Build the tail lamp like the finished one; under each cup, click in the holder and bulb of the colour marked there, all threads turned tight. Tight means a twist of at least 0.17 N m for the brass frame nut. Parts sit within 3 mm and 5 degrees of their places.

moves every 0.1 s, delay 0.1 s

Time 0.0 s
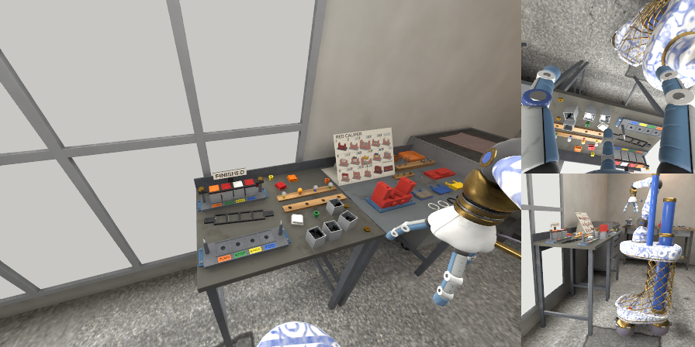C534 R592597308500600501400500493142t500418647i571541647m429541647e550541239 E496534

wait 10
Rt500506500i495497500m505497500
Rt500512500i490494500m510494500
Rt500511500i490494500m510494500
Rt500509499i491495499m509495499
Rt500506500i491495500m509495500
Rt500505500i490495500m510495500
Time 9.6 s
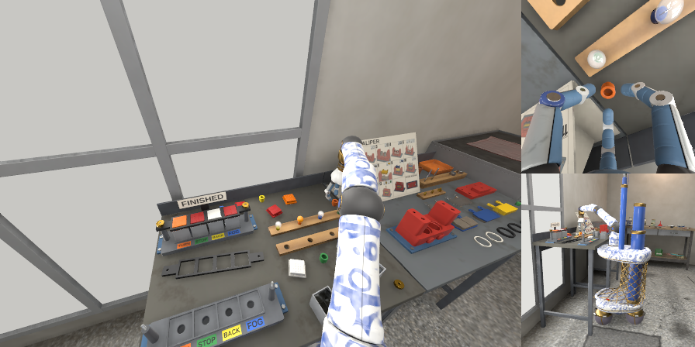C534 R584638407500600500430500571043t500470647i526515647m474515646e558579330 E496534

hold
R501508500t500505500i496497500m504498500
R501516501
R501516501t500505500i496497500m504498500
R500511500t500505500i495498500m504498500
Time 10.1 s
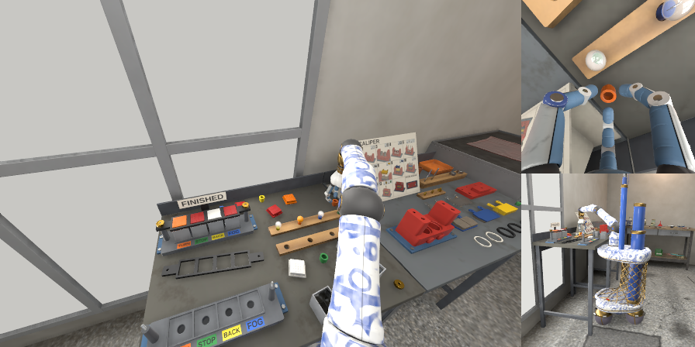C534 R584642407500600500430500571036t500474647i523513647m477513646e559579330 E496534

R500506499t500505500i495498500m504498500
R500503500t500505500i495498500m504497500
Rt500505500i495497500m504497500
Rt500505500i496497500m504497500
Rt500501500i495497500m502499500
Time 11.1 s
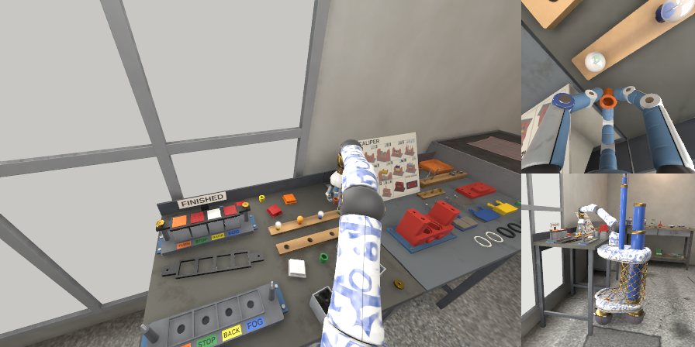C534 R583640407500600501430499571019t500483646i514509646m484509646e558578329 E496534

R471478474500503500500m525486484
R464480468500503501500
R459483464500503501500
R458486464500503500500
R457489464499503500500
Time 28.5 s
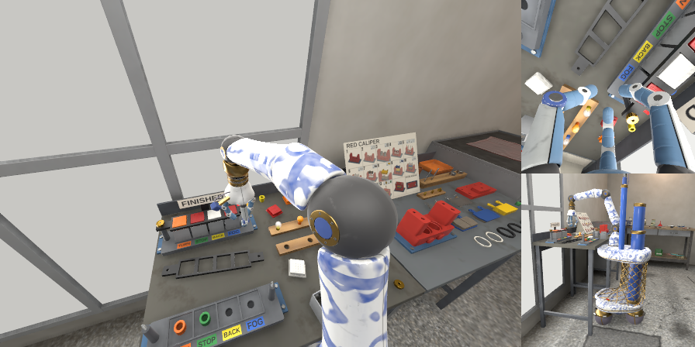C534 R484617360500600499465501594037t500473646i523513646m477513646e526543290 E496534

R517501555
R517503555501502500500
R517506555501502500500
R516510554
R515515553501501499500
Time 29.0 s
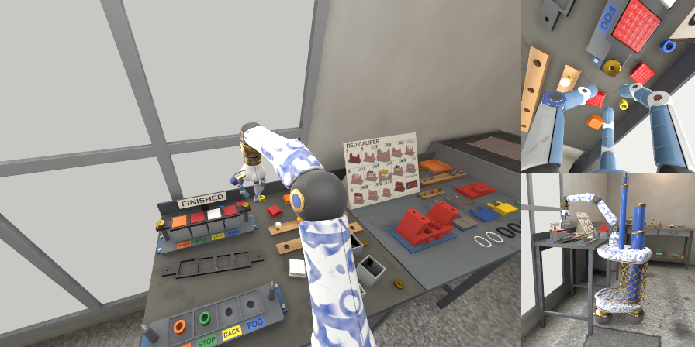C534 R493618389499600499468501595037t500473646i523513646m477513646e525555312 E496534

R514521550501502499500
R512527545
R509531534501501500500
R506532522
R503527512
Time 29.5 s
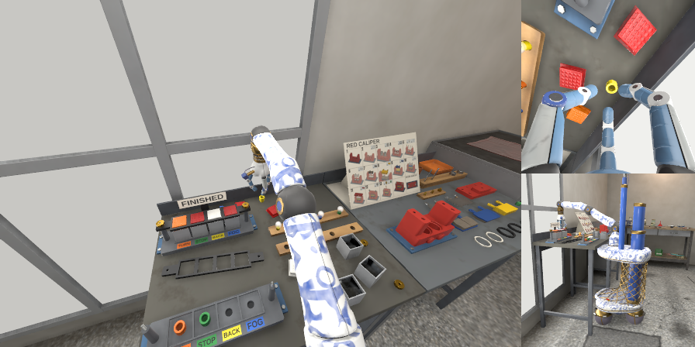C534 R500631411500600499471501596037t500473646i523513646m477513646e521580333 E496534

R501520505
R500510502
hold
hold
R499499499
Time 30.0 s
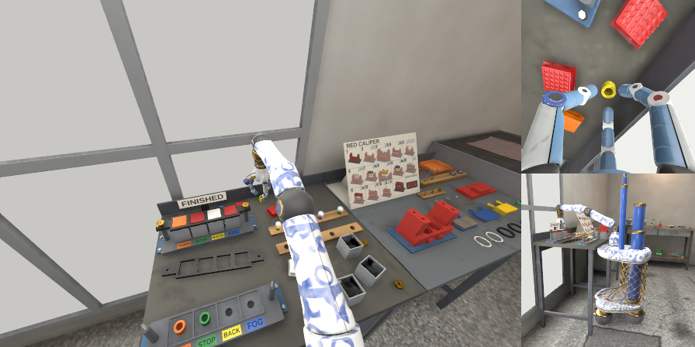C534 R500638413500600500471500596037t500473646i523513646m477513646e522584335 E496534

hold
hold
R500500500
hold
R500504500t500505500i496498500m504498500
R501512501
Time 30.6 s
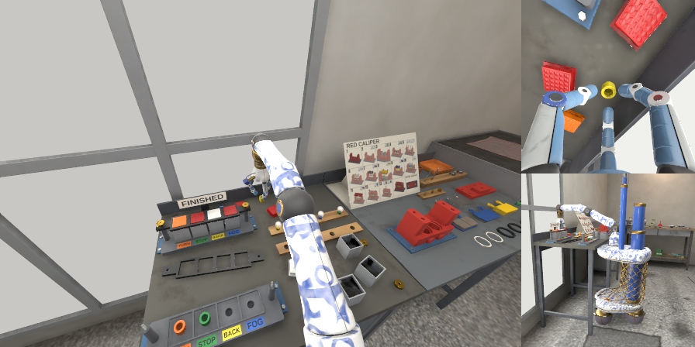C534 R500638413500600500471500596037t500474646i523513646m477513646e522584335 E496534

R501516501t500505500
R501514500t500505500i496498500m504498500
R500508500t500504500i496498500m504498500
R500504500t500505500i496498500m504498500
Rt500501500i499500500m500499500
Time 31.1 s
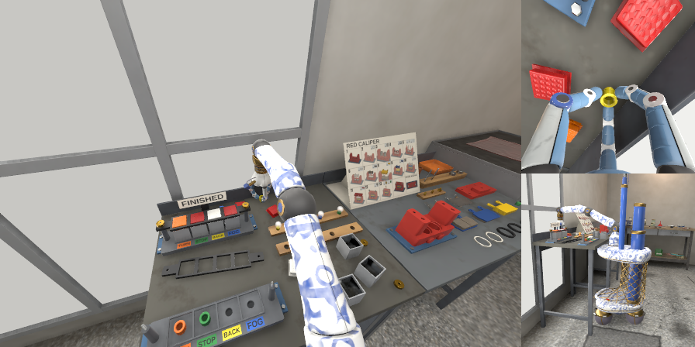C534 R500644414500600500471500596024t500481647i518510647m482510647e522583335 E496534

Rt500508496i490495495m509494495
R500496500t500515492i481489489m519489489
R501487499t500520489i475485483m526485483
R501476493
R502470483m525487484e510473485
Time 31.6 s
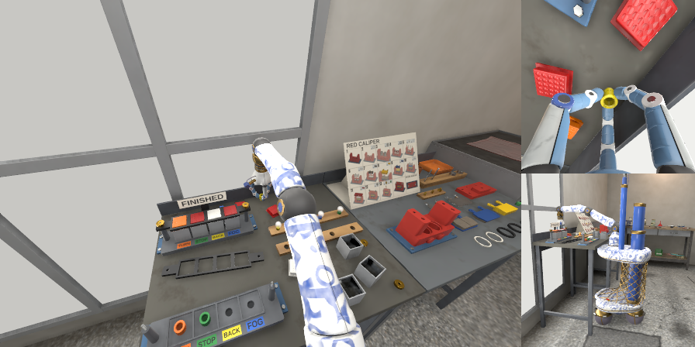C534 R501641413500600500471500596019t500484645i516508645m484509646e522583335 E496534

R503468471i475487484e515457473
R505471458i475488485e516447462
R504477449
R503483444499500501500
R501487443
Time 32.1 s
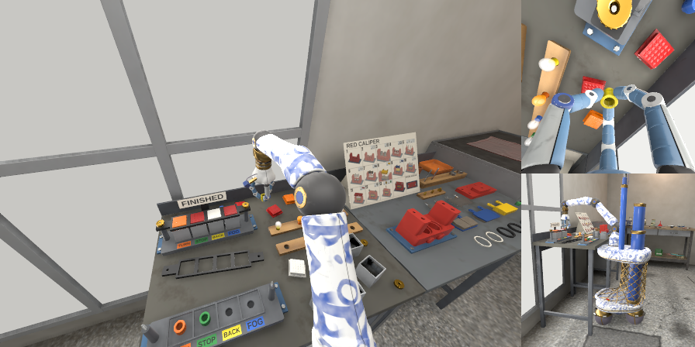C534 R502627394500600501471499596019t500484645i517508645m484510646e529561320 E496534

R499490442
R496493442
R494496442i474489484m524485483
R492497443
R490499443
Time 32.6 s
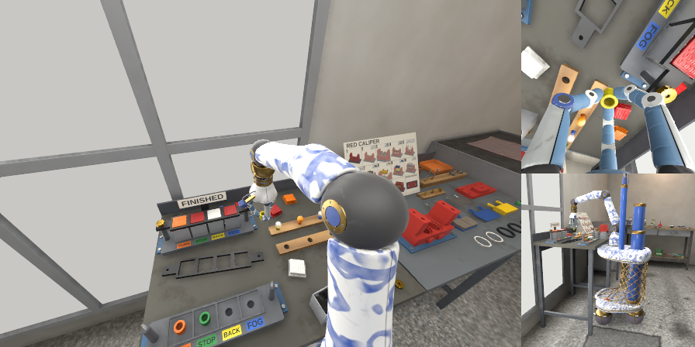C534 R500624364500600501470499596019t500484645i516508645m484509646e532543293 E496534

R488500444
R486502444
R483503444
R482504445
R480506446499500501500m525487484
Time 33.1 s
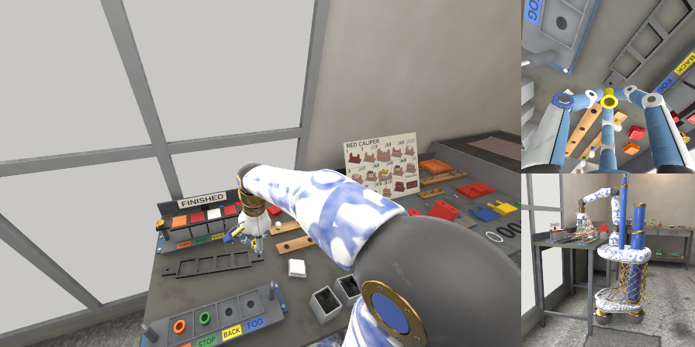C534 R494625334500600501471499596019t500484645i516509645m483509646e531537268 E496534

R478508447
R476509449
R475511452
R477512458
R481513466
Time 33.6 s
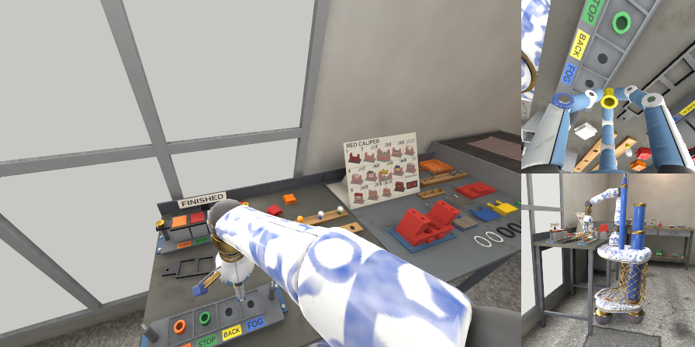C534 R483630308500600501471499596019t500484645i516509645m483509646e532537251 E496534

R486514477m526488483
R492515488
R496511496
R498505499
hold
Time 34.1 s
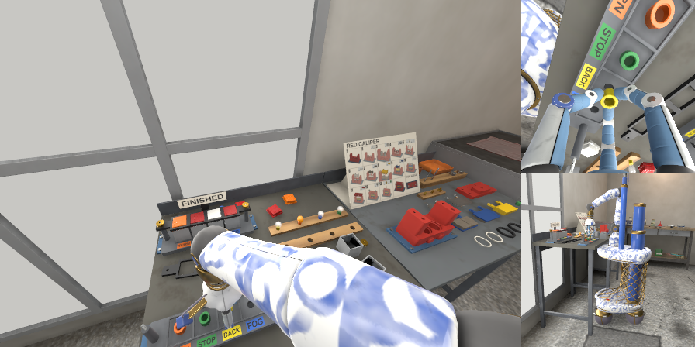C534 R478637299500600500471500596019t500484645i516509645m484509646e532537250 E496534

hold
hold
R501503500t500527482i464483471m536481470
R501506500t500535474i457478458m543477457
R501507500t500535473i456478456m543476455
R500507500t500533475m543475454
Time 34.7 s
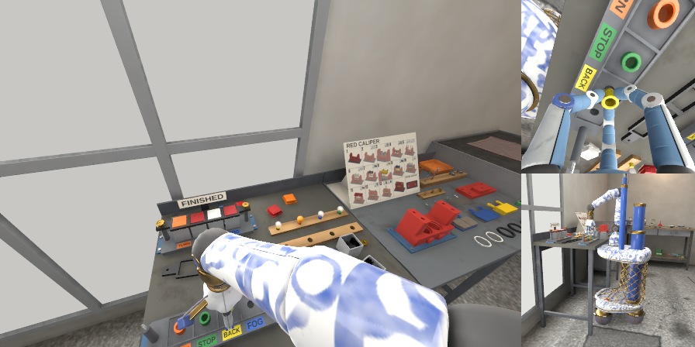C534 R478638299499600500471500596017t500487644i516508645m485511645e532537251 E496534

R500507500i455479455m542473454
R500507500t500531477
R500510500
R500514500
R500515500t500532475i456477456m541472456
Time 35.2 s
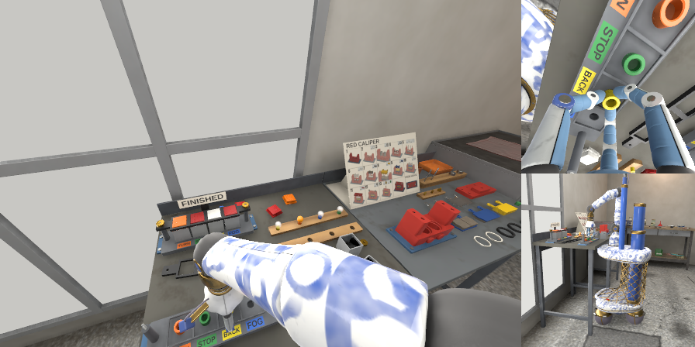C534 R478641299499600500471500596017t500487643i517507645m486512645e531537254 E496534

R499516501
R499515501499500499500
Ri455484460m538471460
hold
hold
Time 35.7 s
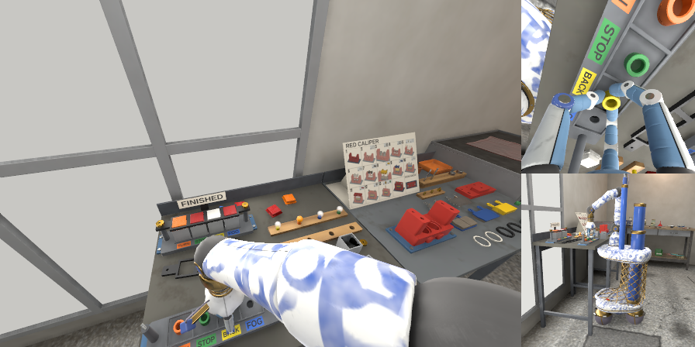C534 R478643299500600500472500596017t500487643i519500643m489514643e530537255 E496534

R498507501
R498504501
R498500501
R497497501
hold
R496498502t500530477i461494466
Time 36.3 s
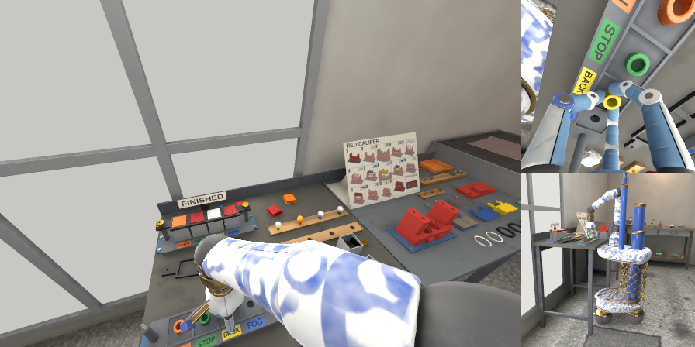C534 R479642299501600499472501596014t500489642i514491640m491516643e531537255 E496534

Rt500527479i467499471
hold
Rt500521485i473496477m530475471
Rt500508496i490499495m511489494
Rt500499500i500501500m499500500
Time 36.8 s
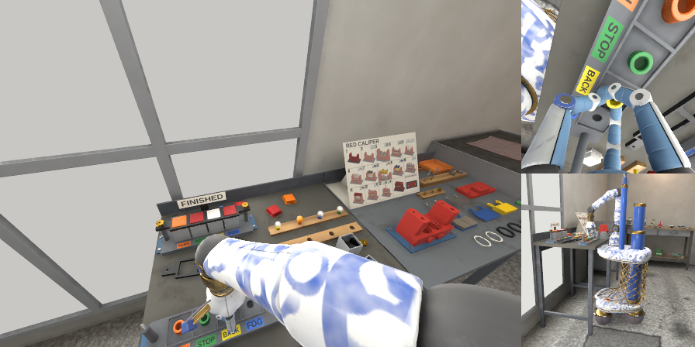C534 R479643299501600499472501596014t500491641i509485637m494518642e531537254 E496534

Ri500502500m498500500
R496498502t500500499i500503500m500501499
R497491501t500500499i499503500m500501499
R498482502t500496500i504508502m495501500
R502474507501501500500t500490501i509516505m491501501
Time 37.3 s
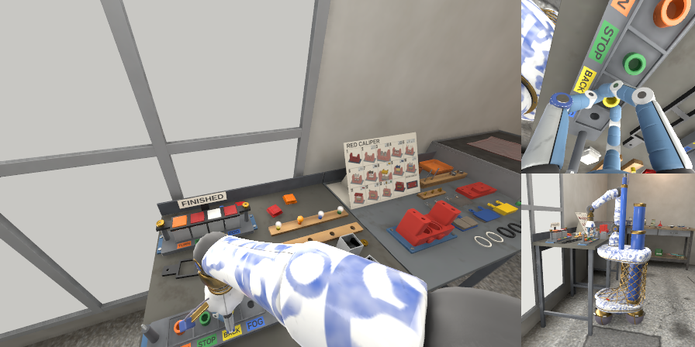C534 R478640299500600499471501596021t500485643i513487638m490520644e531537254 E496534

R507472515500502500500t500489503i511516506m488496502
R513472527500503499500t500492503i507517506m492495502
R518473539501505499500i504512504m495495502
R520477546501506499500t500498501i501509502
R520481549501507499500i501505501
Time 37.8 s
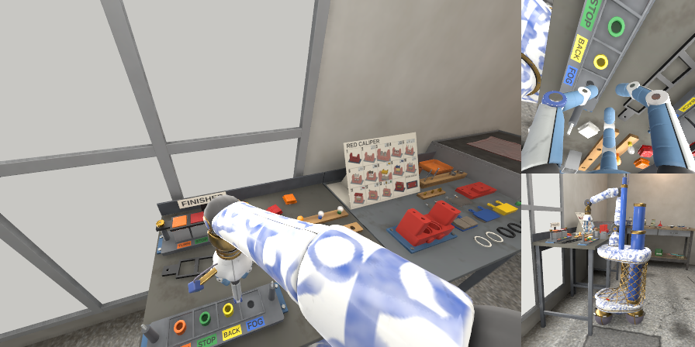C534 R484626312500600500476500597035t500474646i523509646m478515646e532537251 E496534

R519485551501507498500
R517487552501507498500
R515489553501507498500m499499500
R514491554502507499500
R511494555502507499500
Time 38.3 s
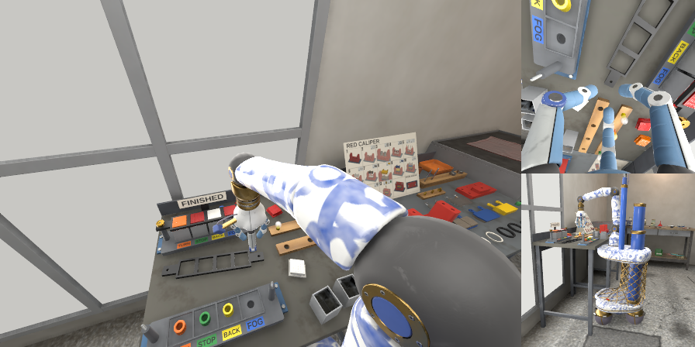C534 R493618339503600500489500599037t500474646i523513646m477514646e531537268 E496534

R509495555502508498500
R506498556502508498500
R503500556502508499500
R499503557502507499500
R496505557502507498500e493527551
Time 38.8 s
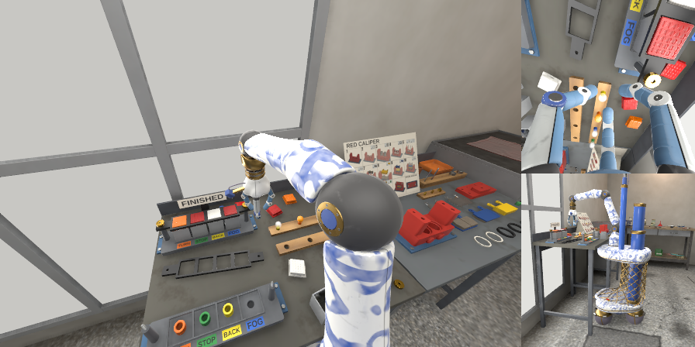C534 R497616368504600501503499600037t500474646i523513646m476513647e530543292 E496534

R492510556502508498500
R489514554502508499500
R484520549502507499500
R481526544502506499500
R481531534502504499500
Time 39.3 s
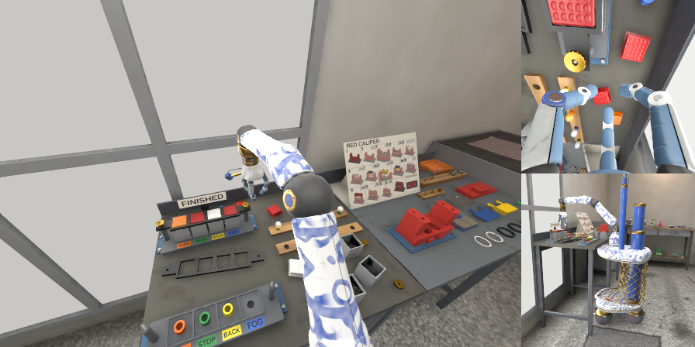C534 R492623396507600501516498599037t500474646i523513646m476513647e523561319 E496534

R482531522502503499500
R484525510
R485518503
R479510496
R470505492
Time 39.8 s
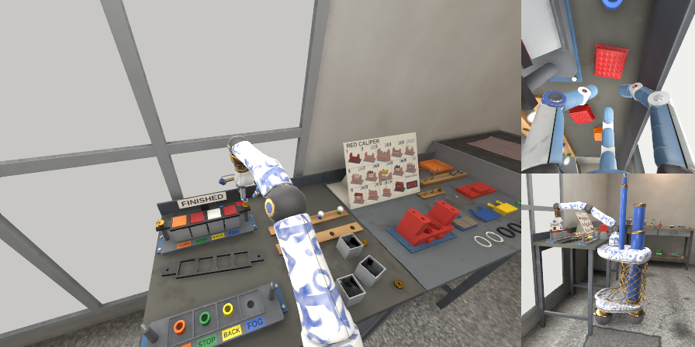C534 R484636404509600502520496598037t500474646i523513646m476513647e514576329 E496534

R459503488
R454503486
R456503486
R462502488
R471502491
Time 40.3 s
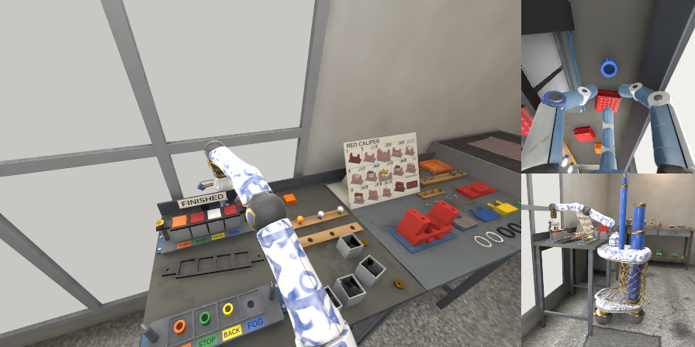C534 R463638397509600503520496598037t500474646i523513646m476513647e503581328 E496534

R479501494
R489500497
R497500499
hold
hold
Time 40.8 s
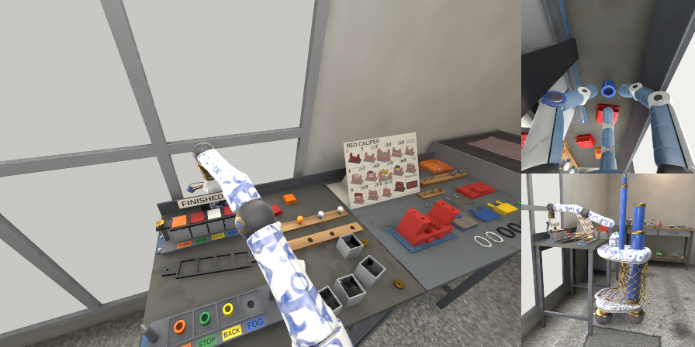C534 R456638395509600502520496598037t500474646i523513646m476513647e496587327 E496534

R500507500500500501500t500502500i498500500m502499500
R501514500499501502500t500504500i496499500m504498500
R501515500m504498500
R501511500t500504500i497498500m504498500
R500506500t500504500i497498500m504498500
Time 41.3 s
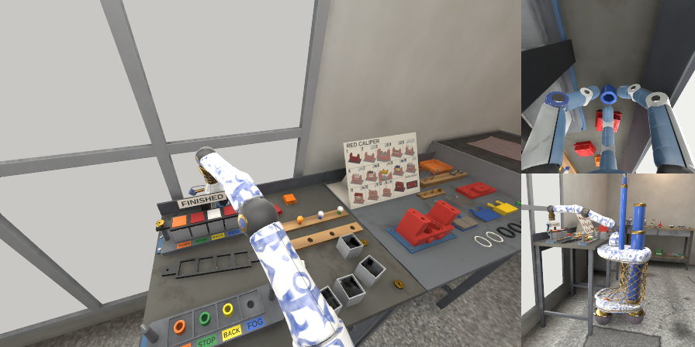C534 R456643395507600501521497598030t500477646i520512646m480512647e498586328 E496534

R500502500i497498500m504498500
R500501500t500504500i497498500m504498500
R500500500500499500500t500504500i496498500m504498500
Rt500499500i499499500m502499499
R501499500500500500500t500507497i490494495m511493494
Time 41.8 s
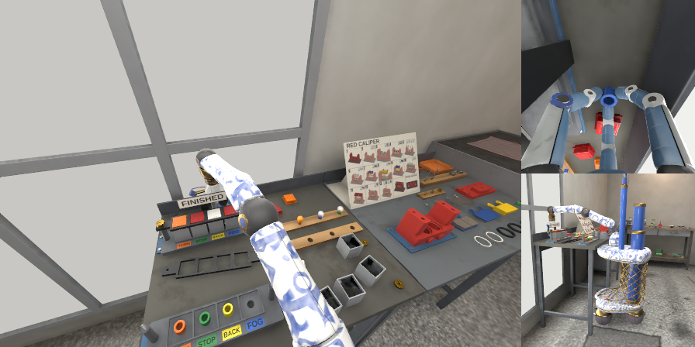C534 R456644395507600502521497598023t500481647i517510647m483510647e499585328 E496534

R503495501t500515492i480489488m521488487
R506490503t500521489i474486483m525485483
R512488507500501501500i475487484m524486484
R519488510500501502500t500519490
R526486511
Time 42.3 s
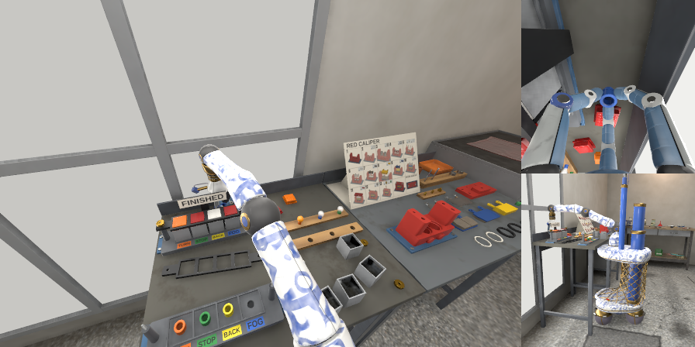C534 R460641397506600502522497598019t500483646i516509646m485509646e500585328 E496534

R530484511499499502500
R533482507499499502500
R535480502499498502500
R538475492499497502500
R541473484499495501500e538459481
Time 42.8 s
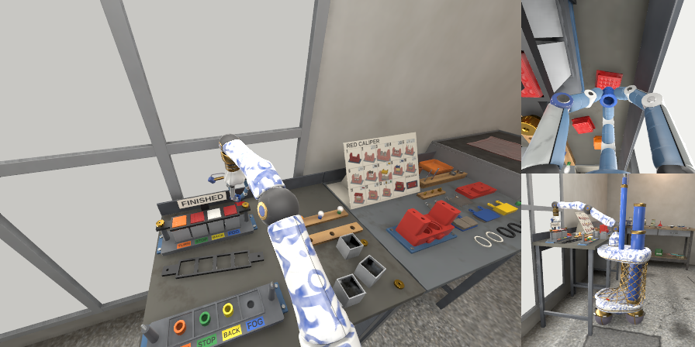C534 R476632401502600501519499598019t500483646i516509646m485509646e510578329 E496534

R540474474499495501500e538455472
R534478466499495501500
R526483458499495501500
R521488454499496500500
R514494451499496500500
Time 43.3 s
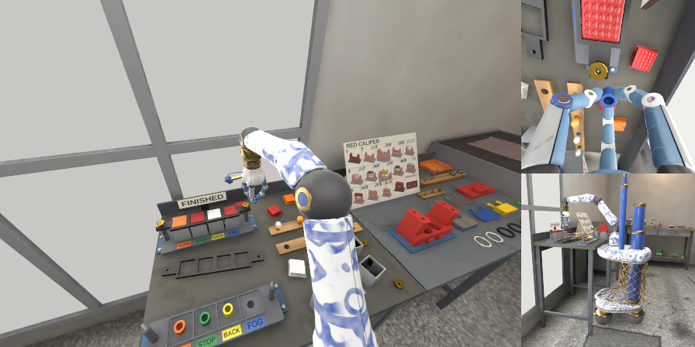C534 R493621384500600501510499599019t500483646i516509646m485509646e527555313 E496534

R508498448499496500500
R503501446500496500500
R500504445500496499500
R498505443499495499500
R497506443499495499500
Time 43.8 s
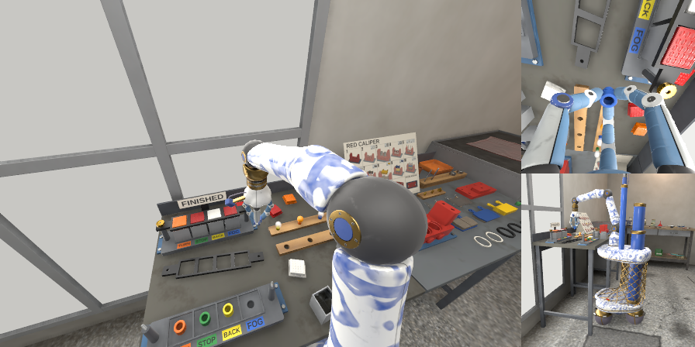C534 R496621357501600502503498600019t500483646i516509646m485509646e532541287 E496534

R496507444500495499500
R495508444500495499500
R493508444499495499500
R493508445499496499500
R494508447500496499500
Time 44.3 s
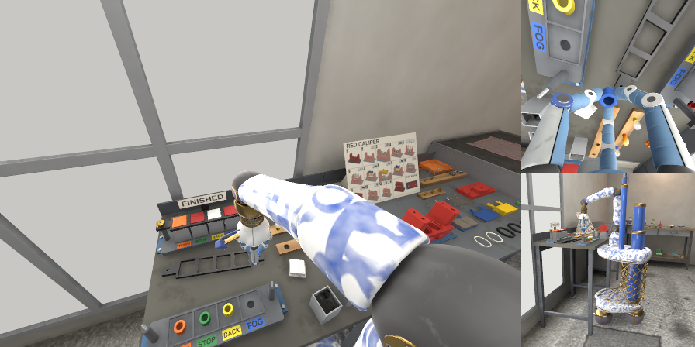C534 R494626327503600503494497600019t500483646i516509646m485509646e531537261 E496534

R494508450500496499500m523485485
R494506458500496499500
R495506467499497499500
R497510479e500504486
R498515490499499500500
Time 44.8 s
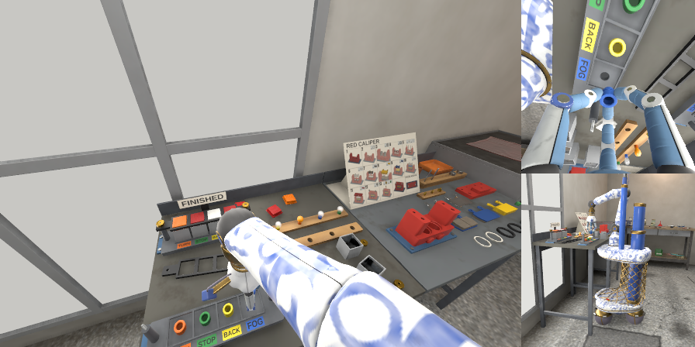C534 R492630306505600504488496599019t500483646i516509646m485508646e533539241 E496534

R499517497
R499516500
R500510500
R500503500
hold
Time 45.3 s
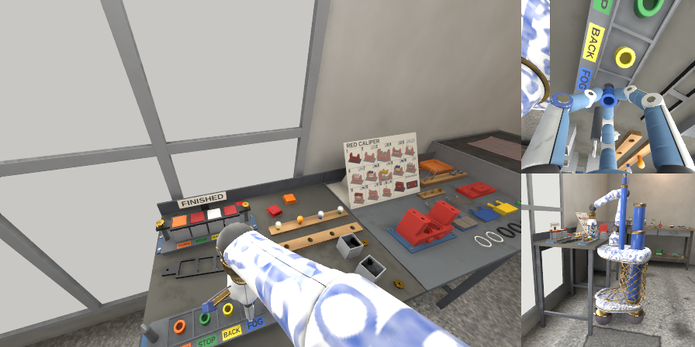C534 R492637304505600504487497599019t500483646i516509646m485508646e532539242 E496534

hold
R500502501499500502500t500523486i471484479m528483479
R500505501497500504500t500534475i460478462m539477462
R501507501t500536472i458476457m542475457
R501507500i458476456m542475456
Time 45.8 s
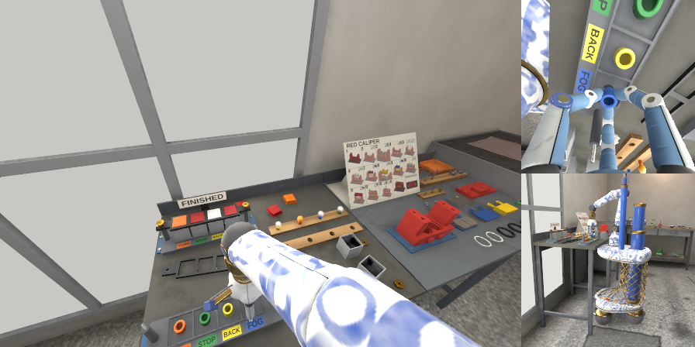C534 R492638304502600501487499599018t500484644i515510645m485508646e532539244 E496534

R500506500
R500507500t500534474i459475456m542475455
R500510500
R499513500
R499514500
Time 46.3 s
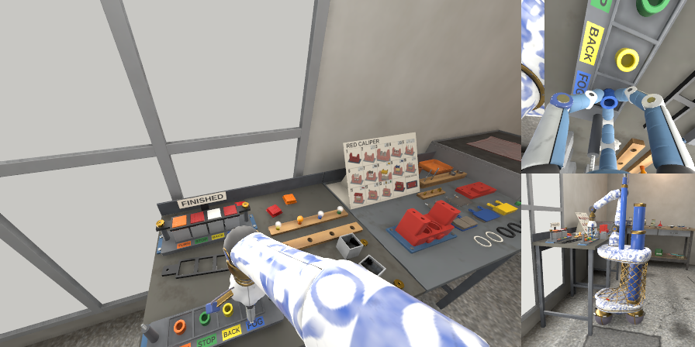C534 R492641304502600501487499599017t500485644i514510644m484509645e532538246 E496534

R500514500
R500513500i460474459m544476455
hold
hold
R500507500
R500504500
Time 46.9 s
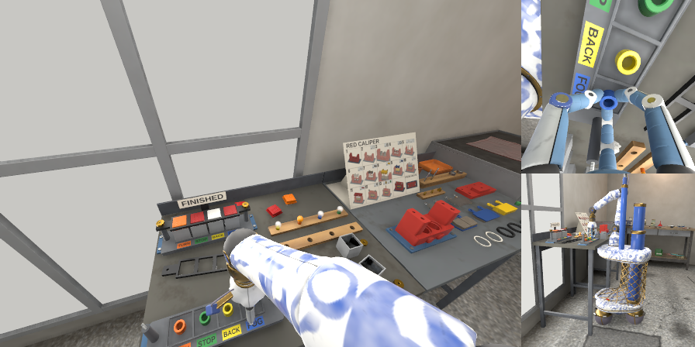C534 R492643304502600502487499599017t500484644i513510644m484507645e531538247 E496534

R500500500
R500498500
R500498500
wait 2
Rt500519489i475484483m527486482
R500498501500499500500t500499500i499500500m501500500
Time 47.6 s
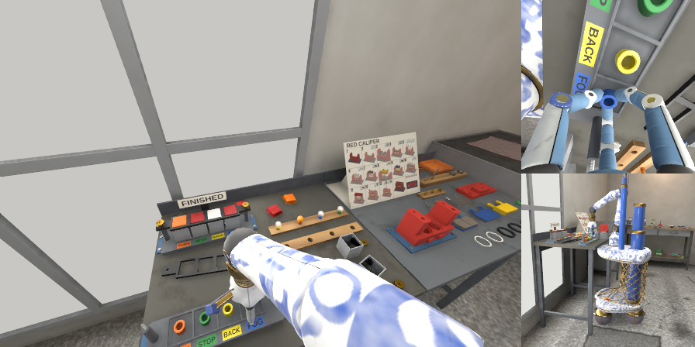C534 R492642304502600501487499599017t500484644i514511644m484507645e532538246 E496534

Ri501500500m499500500
R500498500t500499500i501501500m499500500
R500492500t500500499i501501499m500501499
R501486501t500499499i501501499m499501499
R501483506500501500500t500491501i508504500m493506500
